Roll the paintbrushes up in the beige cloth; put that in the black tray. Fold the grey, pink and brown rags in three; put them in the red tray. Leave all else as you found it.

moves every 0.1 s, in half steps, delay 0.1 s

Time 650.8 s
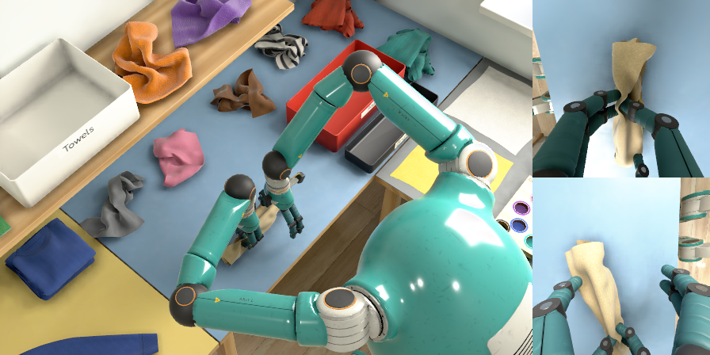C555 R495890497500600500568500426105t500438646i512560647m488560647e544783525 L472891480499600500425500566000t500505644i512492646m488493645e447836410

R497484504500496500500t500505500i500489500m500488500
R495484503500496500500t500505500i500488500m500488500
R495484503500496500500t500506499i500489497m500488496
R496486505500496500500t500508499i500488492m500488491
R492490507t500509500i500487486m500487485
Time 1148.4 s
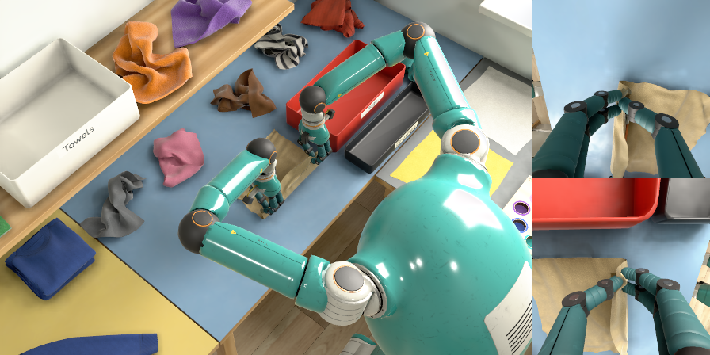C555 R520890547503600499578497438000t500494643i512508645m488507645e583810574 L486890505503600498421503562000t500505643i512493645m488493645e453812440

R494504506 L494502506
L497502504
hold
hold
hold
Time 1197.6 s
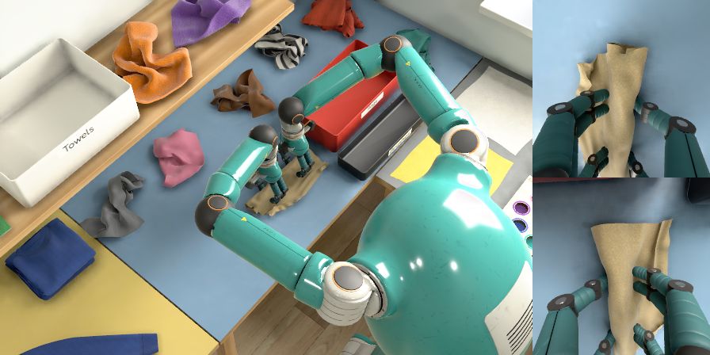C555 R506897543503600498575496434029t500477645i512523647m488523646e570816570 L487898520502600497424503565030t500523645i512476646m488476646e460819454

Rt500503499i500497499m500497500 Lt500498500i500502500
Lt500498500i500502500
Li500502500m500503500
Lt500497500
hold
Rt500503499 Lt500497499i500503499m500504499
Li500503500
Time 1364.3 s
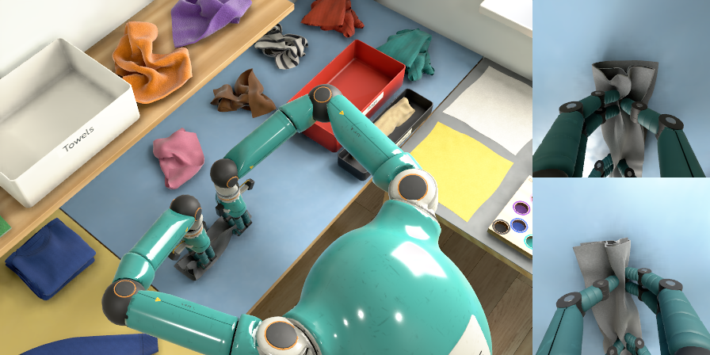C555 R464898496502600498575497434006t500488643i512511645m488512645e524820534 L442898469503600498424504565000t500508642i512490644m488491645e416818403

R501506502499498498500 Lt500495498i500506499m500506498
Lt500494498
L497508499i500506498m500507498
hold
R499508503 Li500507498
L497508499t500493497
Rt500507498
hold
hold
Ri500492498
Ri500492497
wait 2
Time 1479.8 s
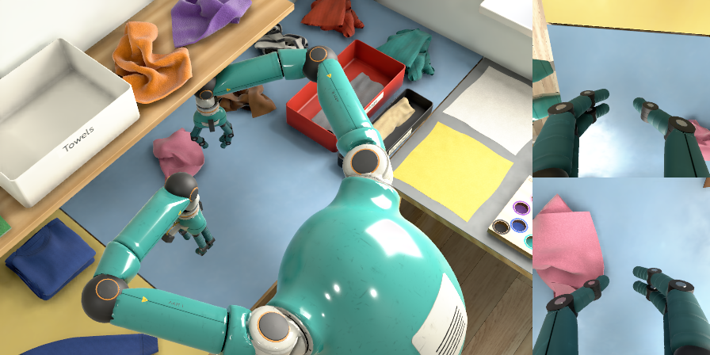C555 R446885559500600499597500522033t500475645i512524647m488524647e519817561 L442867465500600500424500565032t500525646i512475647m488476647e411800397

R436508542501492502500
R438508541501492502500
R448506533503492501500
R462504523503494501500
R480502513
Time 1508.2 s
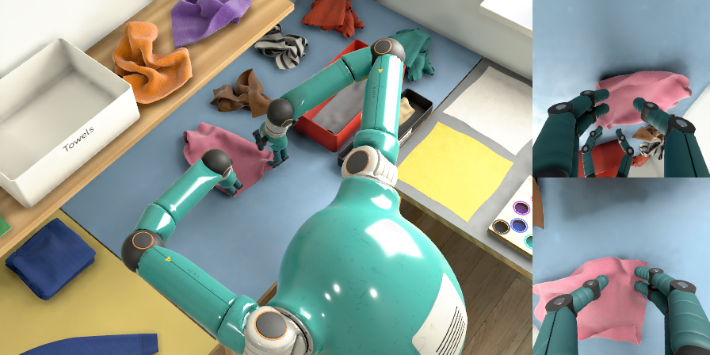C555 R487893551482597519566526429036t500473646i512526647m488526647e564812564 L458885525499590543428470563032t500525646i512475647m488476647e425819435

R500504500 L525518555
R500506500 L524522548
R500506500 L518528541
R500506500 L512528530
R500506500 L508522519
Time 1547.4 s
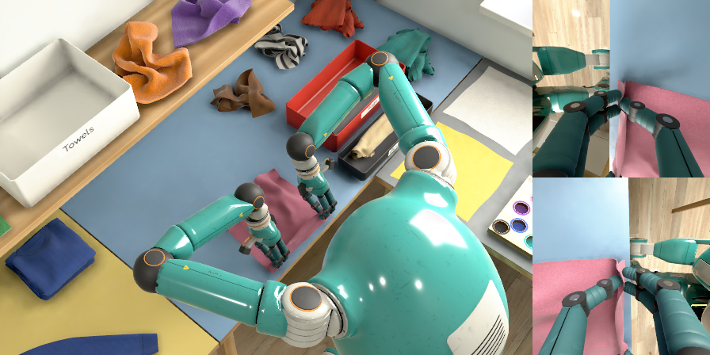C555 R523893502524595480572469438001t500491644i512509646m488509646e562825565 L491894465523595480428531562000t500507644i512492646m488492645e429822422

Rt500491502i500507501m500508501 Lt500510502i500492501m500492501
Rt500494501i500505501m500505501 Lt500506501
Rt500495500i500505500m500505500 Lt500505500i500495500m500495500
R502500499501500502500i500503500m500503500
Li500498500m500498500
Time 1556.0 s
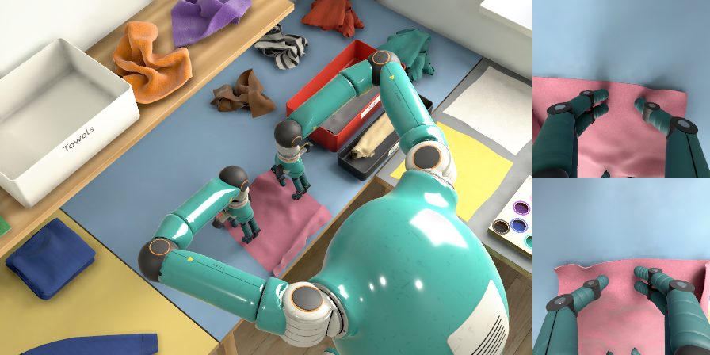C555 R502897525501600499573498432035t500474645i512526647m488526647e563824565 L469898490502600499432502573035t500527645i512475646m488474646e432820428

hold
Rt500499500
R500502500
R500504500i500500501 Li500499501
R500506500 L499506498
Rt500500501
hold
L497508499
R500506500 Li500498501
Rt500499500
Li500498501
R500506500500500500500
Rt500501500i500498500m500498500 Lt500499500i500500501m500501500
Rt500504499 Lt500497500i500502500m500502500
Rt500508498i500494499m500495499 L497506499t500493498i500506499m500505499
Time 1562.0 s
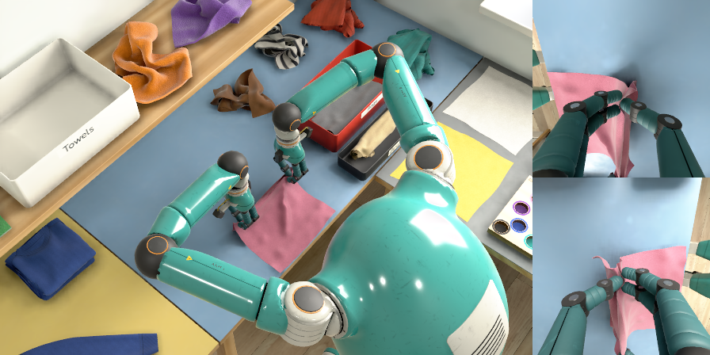C555 R502879525502600498574497433000t500494643i512508645m488507645e564815565 L470880489503600498426503567000t500507643i512493645m488492645e432811426

R496458505t500505498i500494498 L495456503m500505499
R494456506e499474498 L496456505500498500500
R494458506499498498500e498476496 L496458505t500494498i500505498m500505498
R494458506t500506498e498478496 L495458503e504486498
R494458506 L496458505e506474499
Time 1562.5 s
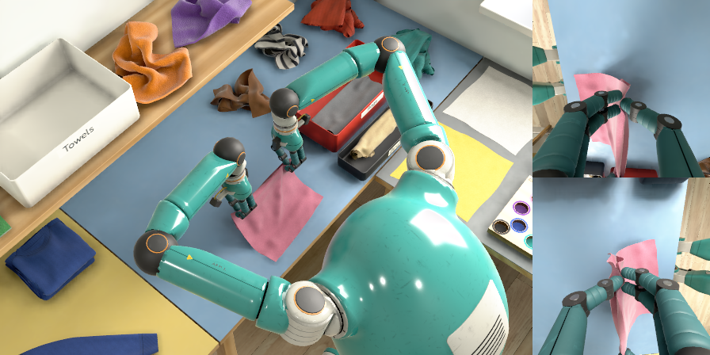C555 R501867526503600498575496434000t500494643i512508646m488507645e564809564 L469868490503600498425504566000t500508643i512493645m488493645e433805425

R493458508 L493460504m500505498
R490456510i500493497m500494498 L489456508500498500500
R488462511 L487462509
R486462512t500506497 L484462513
R484462513 L484462513
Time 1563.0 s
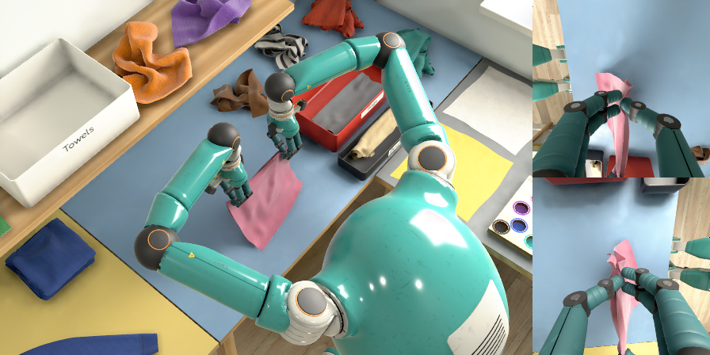C555 R498856529503600497575496434000t500494644i512508646m488507645e563805562 L466857492503600498425504566000t500507644i512493645m488492645e434800425

R484460513 L484460513
R484462513 L484462513
R484462513 L486462512
R484462513 L486462512
R484464513 L484462513
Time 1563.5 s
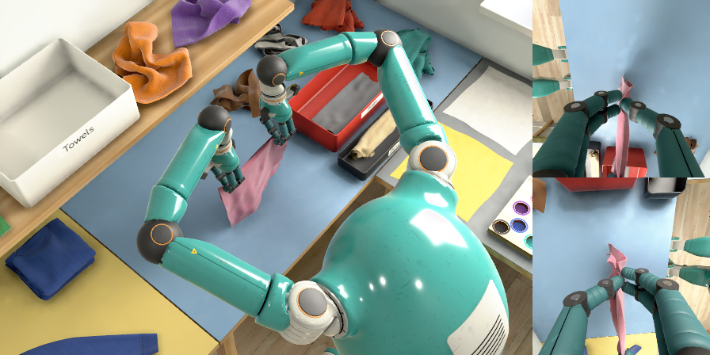C555 R494846532503600497575496434000t500494644i512508646m488507645e560801561 L462846496503600498425504566000t500507644i512493645m488492645e436796427

R488470511 L488470511
R490478508 L490478508
R496488505 L495490503
R498496501501498502500
L500500500
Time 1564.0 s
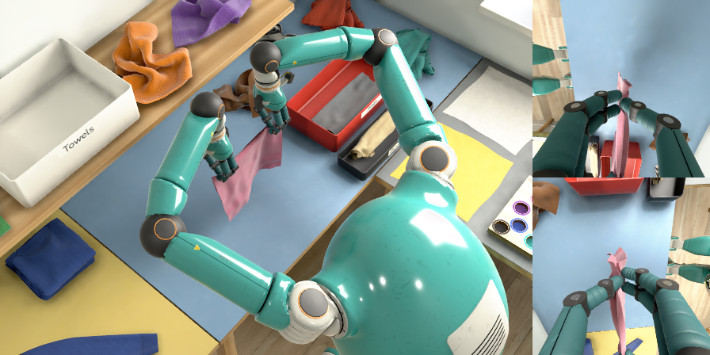C555 R492840534503600498575496434000t500494644i512508646m488507645e558799559 L459840498503600498425504566000t500507644i512493645m488492645e437794428

hold
hold
hold
hold
hold
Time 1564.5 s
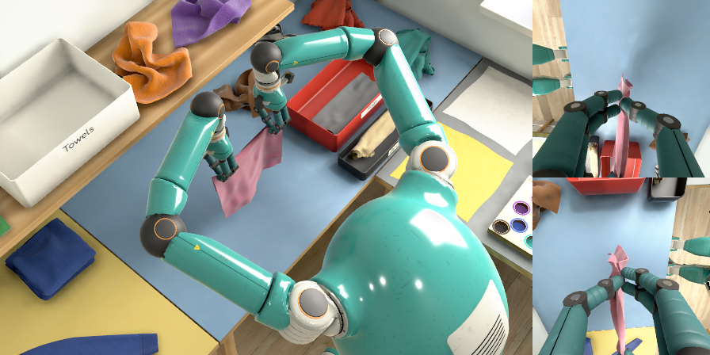C555 R492840534503600498576497435000t500494644i512508646m488507645e558799559 L459840498503600498425504566000t500507644i512493645m488492645e438794428

hold
hold
hold
hold
hold
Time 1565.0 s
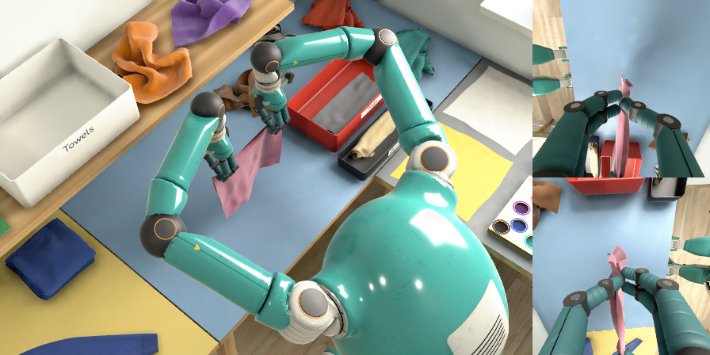C555 R492840534503600498576497435000t500494644i512508646m488507645e558799559 L460840498503600498425504566000t500507644i512493645m488492645e438794428

hold
hold
hold
hold
hold
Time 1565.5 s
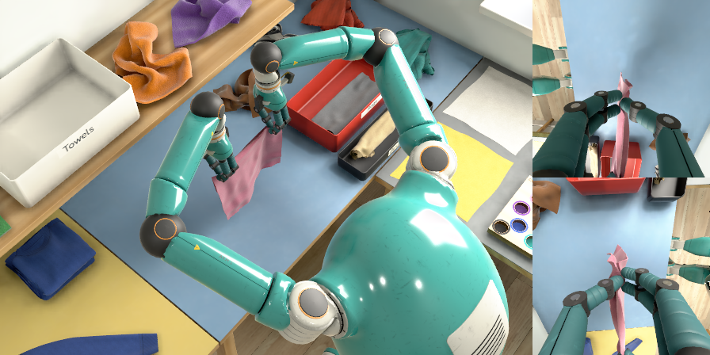C555 R492840534503600498576497435000t500494644i512508646m488507645e558799559 L460840498503600498425504566000t500507644i512493645m488492645e438794428

hold
hold
hold
hold
hold
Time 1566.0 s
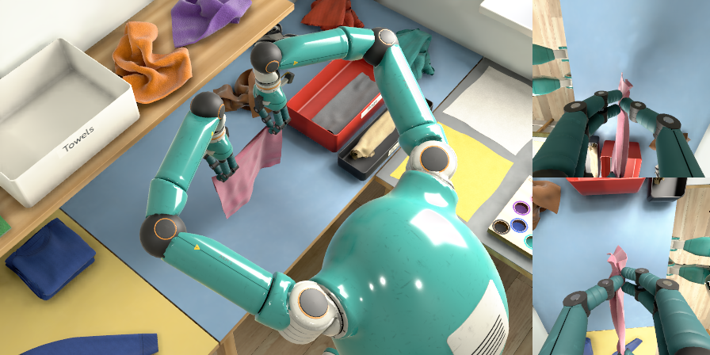C555 R492840534503600498576497435000t500494644i512508646m488507645e558799559 L460840498503600498425504566000t500507644i512493645m488492645e438794428

hold
hold
R497504504 L497502504
R491508509 L493504508
R486512512 L486508512
R483516514 L481510515
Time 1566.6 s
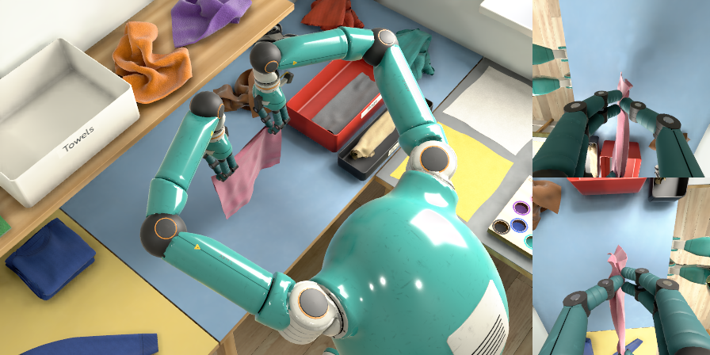C555 R490841536503600498576497435000t500494644i512508646m488507645e557800559 L459841499503600498425504566000t500507644i512493645m488492645e438795429

R482518517 L479510516
R481518519 L482510517501500502500t500494497
R482516517 L484510516
R484516513 L485510515
R490518508 L490512508
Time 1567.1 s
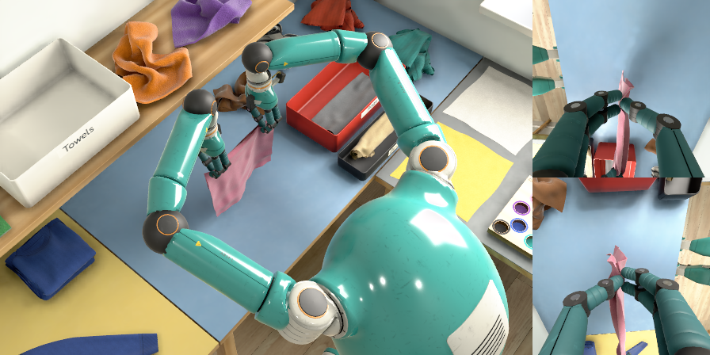C555 R485845540503600498576496435000t500494644i512508646m488507645e554803559 L454844503503600498425504566000t500507643i512493645m488492645e438797432

R499520503 L498516501
R509522495 L506520494
R513522491 L512522489
R516522487 L516522487
R516522487 L516522487
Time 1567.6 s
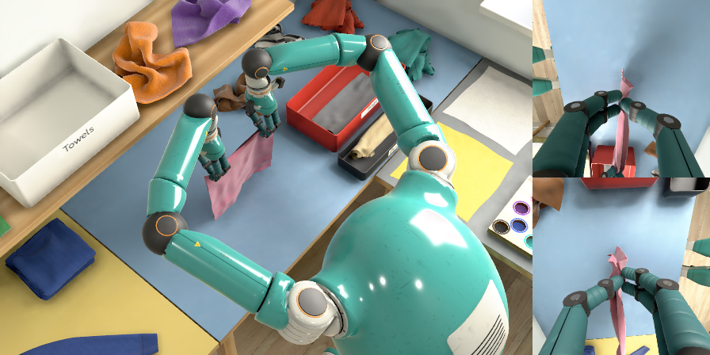C555 R487851539503600498576497435000t500494644i512508646m488507645e556805560 L455849502502600498425503566000t500507643i512493645m488492645e437799431

R517522486 L516522484
R517520486 L516520484
R517520486 L516520484
R517520486 L516520484
R517520486e511500503 L517520486
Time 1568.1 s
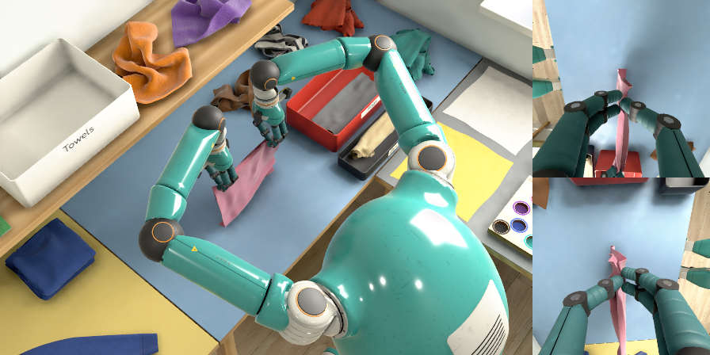C555 R491857535502600498576497435000t500494644i512508646m488507645e559807562 L459855498502600498425503566000t500507643i512493645m488492645e435801428

R517520486 L516520487e497502495
R519520485 L516520484e496502493
R517520486 L516518484e497502495
R517520486 L517520486
R517520486499502498500 L516520484
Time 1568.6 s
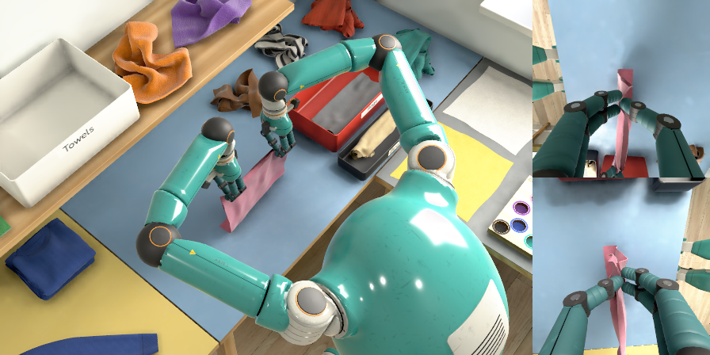C555 R496862531502600498576497435000t500494644i512508646m488507645e562808563 L464860494502600498425503566000t500507643i512493645m488492645e434802427

R517518486 L516520484
R516520484 L516520484
R516522484 L517520486
R517520486 L517520486
R517520486 L517520486
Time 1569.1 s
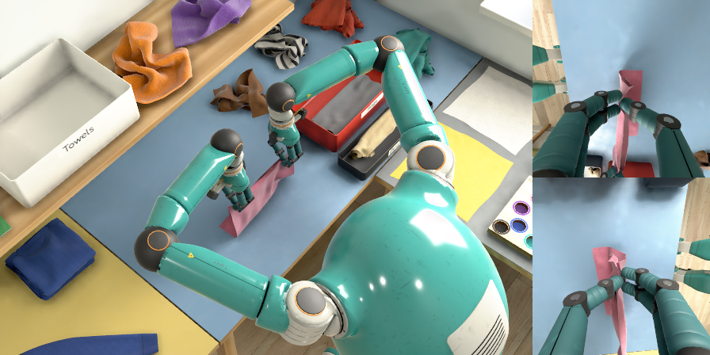C555 R500868527503600498575496434000t500494644i512508646m488507645e564810564 L469866490502600498425503566000t500507643i512493645m488492645e433804425

R519520485 L516520484
R519520485 L516520484
R517520486 L515520485
R513516491 L512516489
R510512492 L510512492
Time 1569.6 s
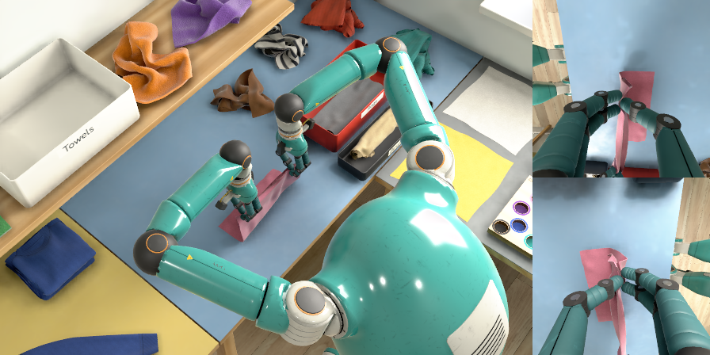C555 R505873523503600498575496434000t500494644i512508646m488507645e566812565 L473871486503600498425503566000t500507643i512493645m488492645e432806424

L506506494
hold
hold
hold
hold
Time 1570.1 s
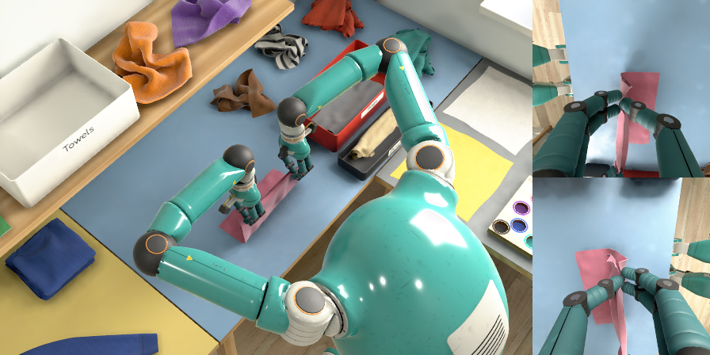C555 R506874522503600497575496434000t500494644i512508646m488507645e566813565 L474872485503600498425503566000t500507643i512493645m488492645e432807424

hold
R502500499
hold
hold
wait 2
R498504501499500498500 L498504501499500498500
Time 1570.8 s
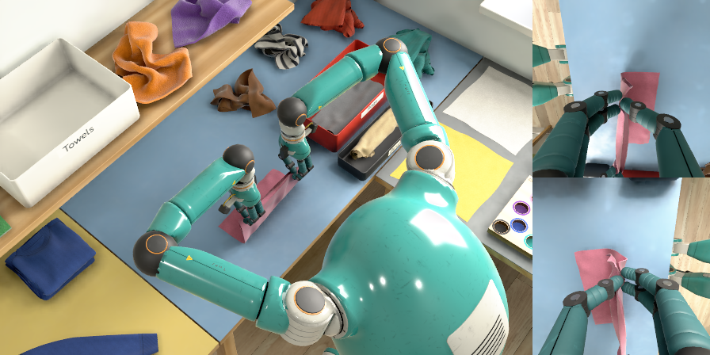C555 R506874522503600497575496434000t500494644i512508646m488507645e566813565 L474872486503600498425503566000t500507643i512493645m488492645e432807424

R496508502498500496500 L496506502496500497500
R495510503496498493500 L494510506494500494500
R492508507493498492500 L490510508493498492500
R490508510494500494500 L485508510493498492500
R486506512494500494500 L484506513494500494500
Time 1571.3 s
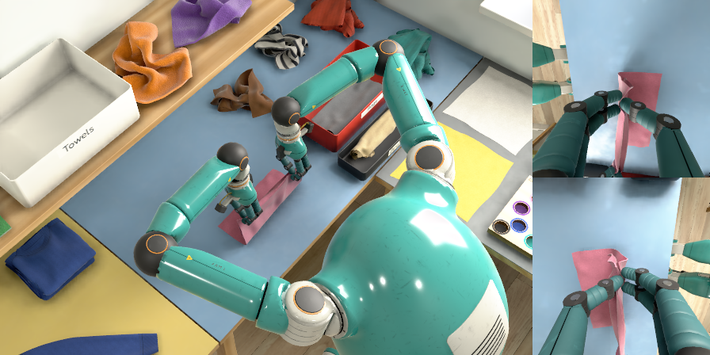C555 R504876523508599493575490435000t500494644i512508646m488507645e564814565 L472874487508599493424511565000t500507643i512493645m488492645e432809426

R486506512495500496500 L486506512495502496500
R486506512495500496500 L484506513495500496500
R486506512 L484508513
R486508512498500496500 L485510510498500496500
R488508511 L485508510
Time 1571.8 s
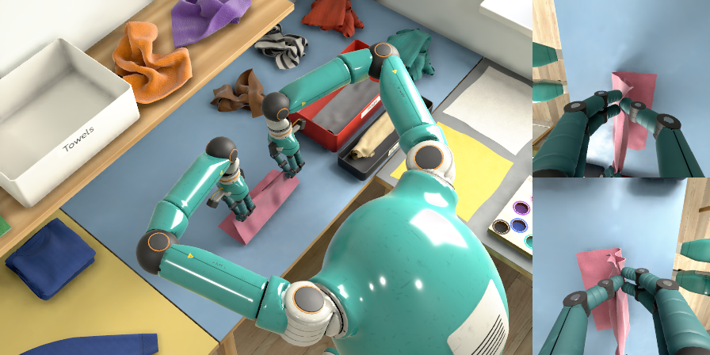C555 R501878527512599490575484436000t500494644i512508646m488507645e561816564 L468876491512599490425516565000t500507643i512493645m488492645e432812428

R488508511499500498500 L486508512496500497500
R488508511498500496500 L486508512
R488510511 L486510512499500498500
R487510509499500498500 L486510512499500498500
R490510510 L488512511
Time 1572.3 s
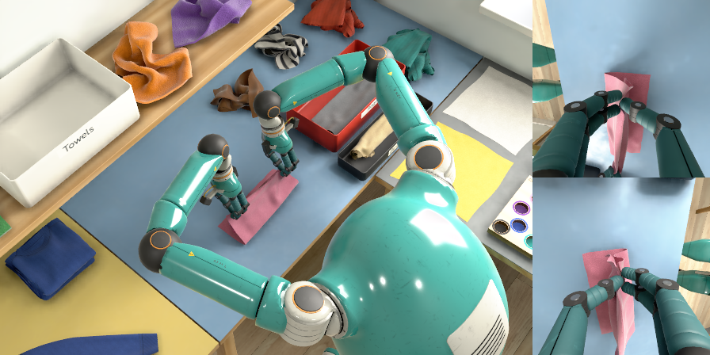C555 R497880529515598488574481436000t500494644i512508646m488507645e558818563 L464879494514598487426519564000t500507643i512493645m488492645e433814430

R490512510 L488512511
R489512508499500498500 L487514509499500498500
R490512508 L489514508
R491512509 L489514508
R491514509 L490514510
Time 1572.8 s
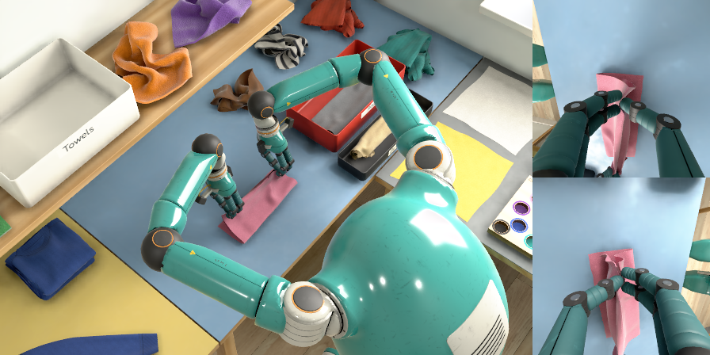C555 R495883532516598488574480436000t500494644i512508646m488507645e556820563 L461882496515598487426520564000t500507643i512493645m488492645e434817432

R489514508498500501500 L490516510
R490514508 L489516508
R492514507 L490516508
R492514507 L492516507
R492514507 L492518507
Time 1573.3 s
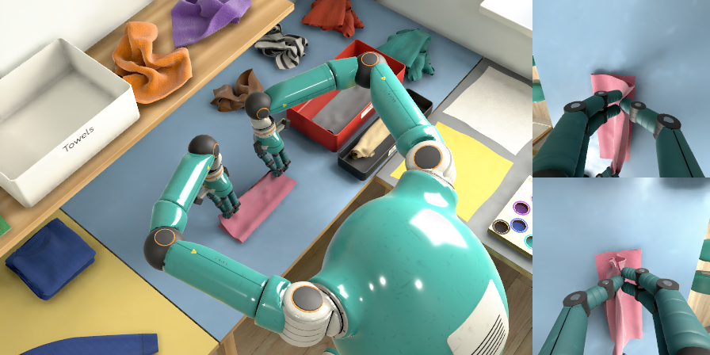C555 R492887534515598487574480436000t500494643i512508646m488507645e554823562 L459887499515598487426520564000t500507643i512493645m488492645e434819434

R494514506 L492518507
R496514505503500501500 L492518507
R494516506 L493518504501500502500
R494516506 L493518504
R496512505 L496514505
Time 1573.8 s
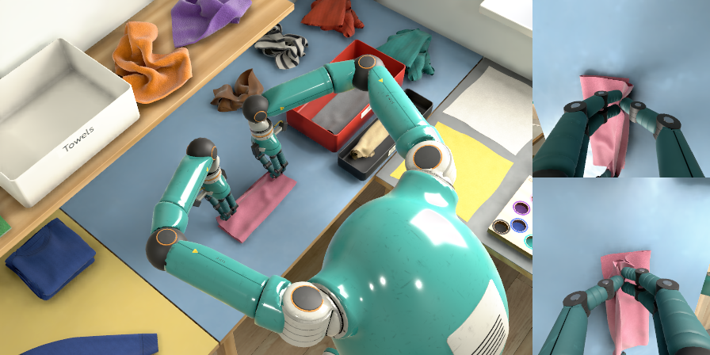C555 R490891535515598488574481436000t500494643i512508646m488507645e553825562 L457892500514598487426519564000t500507643i512493645m488492645e435822435

R497508504501502502500e500496500 L497510504
hold
R500500500 L498502501
hold
hold
hold
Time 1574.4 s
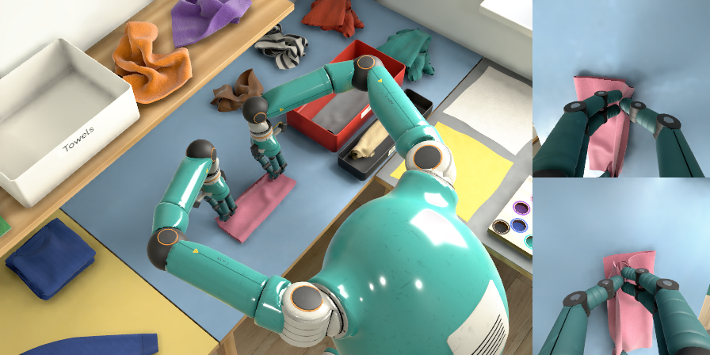C555 R490892536514598488574481435000t500494643i512508646m488507645e553824562 L456893501514598487426519564000t500507643i512493645m488492645e435823436

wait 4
R502496499 L503494496
R505490497 L506488494501500502500
R510484492 L511480492e496480489
R510482490 L514476488e495478487
R512480489501498502500 L514474488501500502500
R513480491 L514476488
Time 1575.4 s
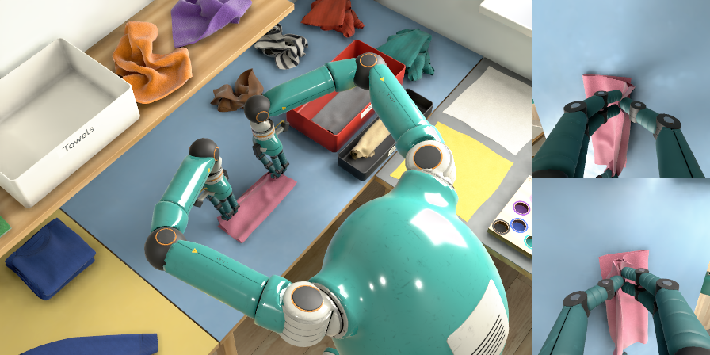C555 R492889534514598488574482436000t500494644i512508646m488507645e555822562 L459889499513598488426518564000t500507643i512493645m488492645e434819434

R513478491501500502500 L516476487503500501500
R514480488 L516478484
R516482487501500502500 L516478484502500504500
R517482486504500503500 L519480485502500504500
R519482485505500504500 L521480484504500503500
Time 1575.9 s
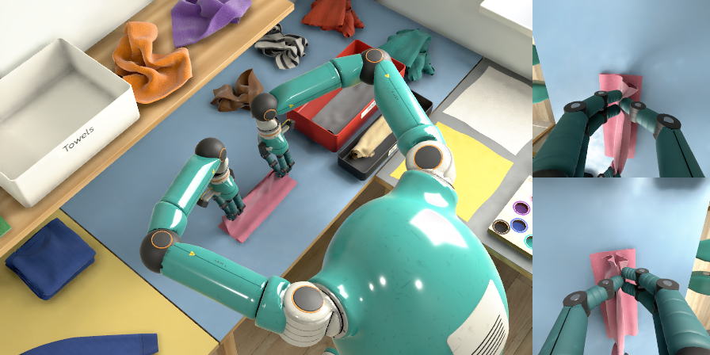C555 R496884531512599490575484436000t500494644i512508646m488507645e558819563 L463882495511599490425515565000t500507643i512493645m488492645e433815430

R519482485 L520482482504500503500
R519484485502500504500 L520482482502500504500
R519486485505500504500 L520484482503500505500
R521488484505500504500 L520486482503500505500
R522492481502500504500 L521490480504500503500
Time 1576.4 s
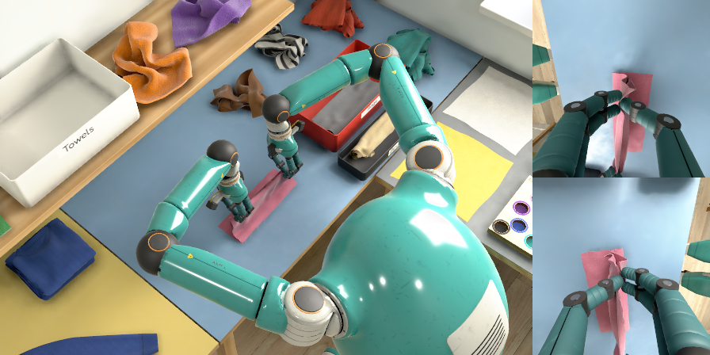C555 R501879527508600494575490435000t500494644i512508646m488507645e563816564 L469878490507600494425510565000t500507643i512493645m488492645e432811427

R522494481502500504500 L522494479504500503500
R522496481505500504500 L525496479505500504500
R522498481 L525498479503500505500
R521502484504500503500 L523500480502500504500
R521506484501500502500 L522506481
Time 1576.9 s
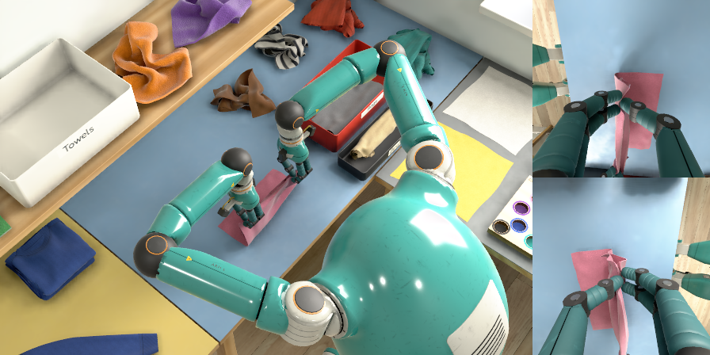C555 R507878522504600497576495435000t500494644i512508646m488507645e566815565 L475876485503600497425504565000t500507643i512493645m488492645e432809425

R519510485 L520512482e499498498
R516514484498500496500e504500503 L518516483499500498500
R516516484 L518518483498500496500
R517514486498500496500 L518520483496500497500
R517516486 L518520483496500497500
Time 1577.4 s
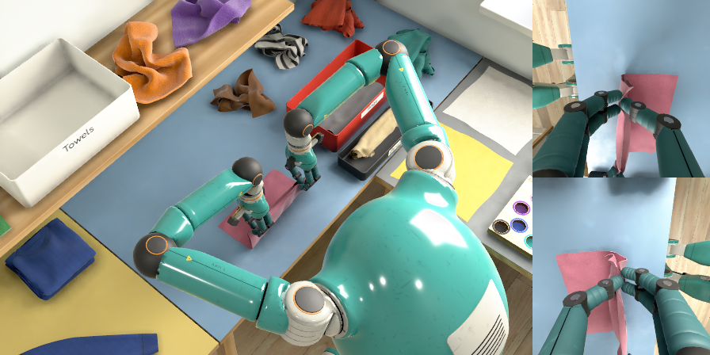C555 R511881517505600496576494435000t500494644i512508646m488507645e567816565 L480880480504600496425506565000t500507643i512493645m488492645e432810425

R517516486496500497500 L519520485498500496500
R517516486496500497500 L518520483498500496500
R517516486498500496500 L518520483498500496500
R517516486498500496500 L520518482496500497500
R516516487498500496500 L520518482496500497500
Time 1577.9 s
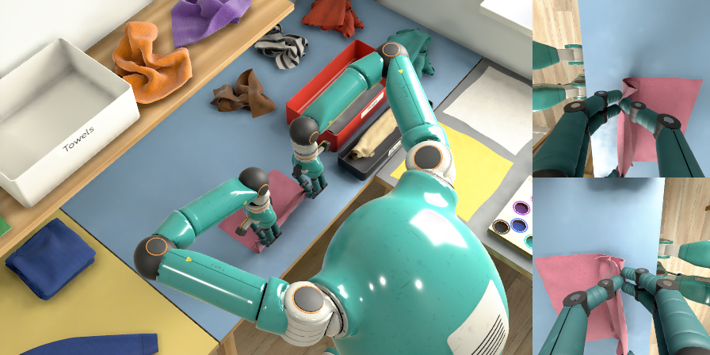C555 R516886513507600494576490435000t500494644i512508646m488507645e567818566 L485885476507600494425509565000t500507643i512493645m488492645e431813426

R516516487495500496500 L518520483497500495500
R517516486495500496500 L516520484496500493500
R517518486495500496500 L516520484494500494500
R517518486497500495500 L519520485495500496500
R517516486497500495500 L519518485496500497500
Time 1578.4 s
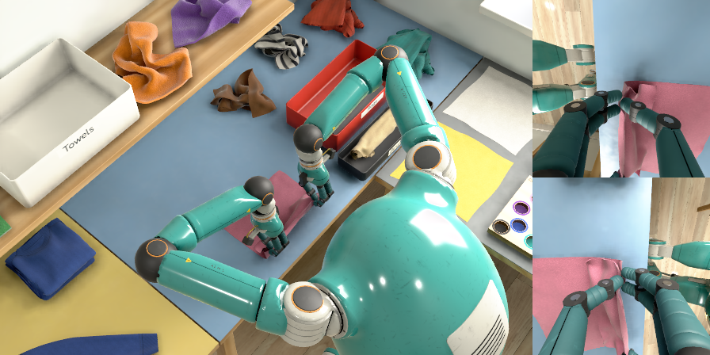C555 R521890509511599490575485436000t500494644i512508646m488507645e567821566 L491891471511599490425515565000t500507643i512493645m488492645e431818426

R514514488 L514516488498500496500
R510510492497500499500 L509512491
R505506497 L504506495
hold
R500500500
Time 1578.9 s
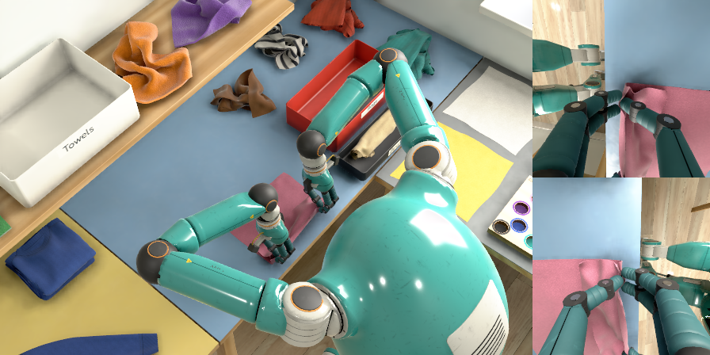C555 R523893507513598488575483436000t500494644i512508646m488507645e567823566 L493894469513599489425517564000t500507643i512493645m488492645e431820427

hold
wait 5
R500500500499500498500
Rt500503499i500496499m500497499 L500500500497500499500t500496498i500503499m500503498
Rt500497501i500501500m500502501 Lt500502501i500498501m500499500
R498500501499500498500t500492502i500505501m500506501 Lt500508502i500493501m500494501
